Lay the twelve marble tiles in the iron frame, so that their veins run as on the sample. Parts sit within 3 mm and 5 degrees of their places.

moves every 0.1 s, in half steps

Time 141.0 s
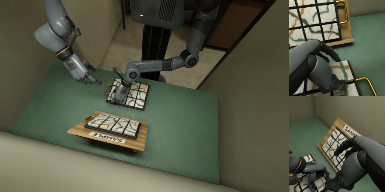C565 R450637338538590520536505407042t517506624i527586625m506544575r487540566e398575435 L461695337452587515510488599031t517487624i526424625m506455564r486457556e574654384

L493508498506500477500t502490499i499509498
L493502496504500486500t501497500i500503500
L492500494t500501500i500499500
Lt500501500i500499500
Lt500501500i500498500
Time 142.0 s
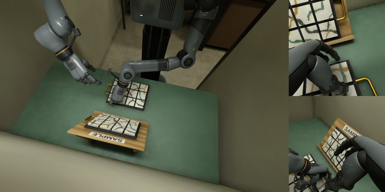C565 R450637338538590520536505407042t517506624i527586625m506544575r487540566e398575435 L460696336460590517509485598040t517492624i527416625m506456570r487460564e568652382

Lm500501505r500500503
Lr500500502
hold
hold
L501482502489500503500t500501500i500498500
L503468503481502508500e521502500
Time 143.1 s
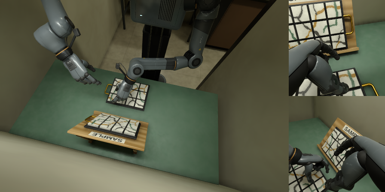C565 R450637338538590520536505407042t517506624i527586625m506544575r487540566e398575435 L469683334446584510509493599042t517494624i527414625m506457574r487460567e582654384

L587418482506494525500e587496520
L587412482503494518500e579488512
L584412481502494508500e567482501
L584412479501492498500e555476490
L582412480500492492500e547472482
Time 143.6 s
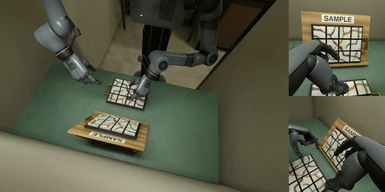C565 R450637338538590520536505407042t517506624i527586625m506544575r487540566e398575435 L492659330435576508503492600042t517494624i527414625m506457574r487460567e602650386

L576416482500494492500e540472480
L570424483500496492500e534474481
L559438487500496494500e527478486
L545452489499496498500e522482491
L529468491
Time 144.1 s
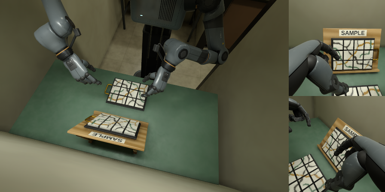C565 R450637338538590520536505407042t517506624i527586625m506544575r487540566e398575435 L509640326439579504498493600042t517494624i527414625m506457574r487460567e612644382

L517480495
L508492498
L502498499500498500500
hold
hold
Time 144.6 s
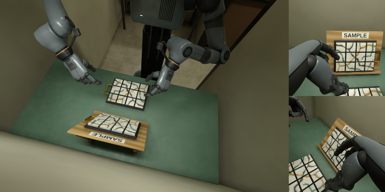C565 R450637338538590520536505407042t517506624i527586625m506544575r487540566e398575435 L512638325439579504497493600042t517494624i527414625m506457574r487460567e613643382

hold
hold
hold
hold
hold
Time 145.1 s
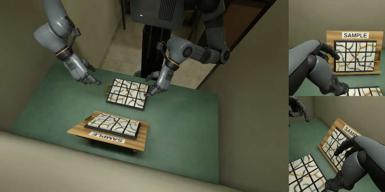C565 R450637338538590520536505407042t517506624i527586625m506544575r487540566e398575435 L512638325439579504497493600042t517494624i527414625m506457574r487460567e613643382

hold
hold
hold
hold
hold
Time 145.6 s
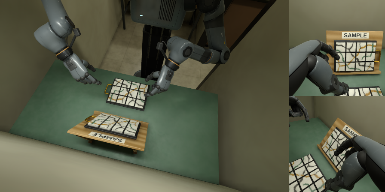C565 R450637338538590520536505407042t517506624i527586625m506544575r487540566e398575435 L512638325439579504497493600042t517494624i527414625m506457574r487460567e613643382

done
